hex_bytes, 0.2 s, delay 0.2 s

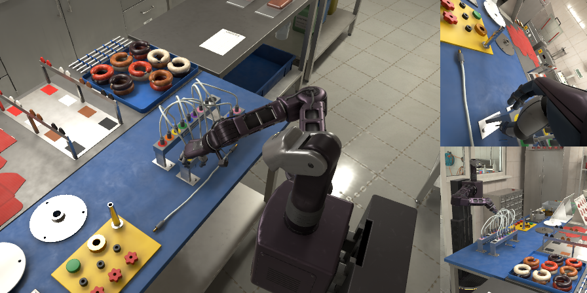R -80 939 801, -3 98 19, -100 -4 4, 28, tips 13 19 104, 20 60 105, 5 60 105, -8 34 55, -18 33 50. Base. Camera 1077, 0 73 68, 100 0 0

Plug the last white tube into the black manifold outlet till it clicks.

9EE8FA8E38369A3A15A5A800800800800800800800800800800800800800800800800800800
